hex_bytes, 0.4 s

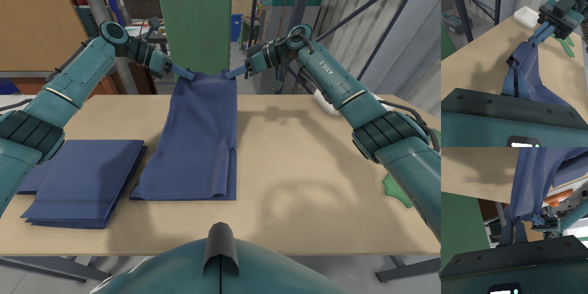R 33 173 539, -83 48 28, -35 -7 -93, 6. L -104 175 536, 82 51 26, 34 -7 -94, 5. Base. Head 0 43. Camera 378, 0 68 73, 100 0 0

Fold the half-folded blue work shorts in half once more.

757A026C97117B7704FFF8959F96D271F8658F8FFF800800800800800
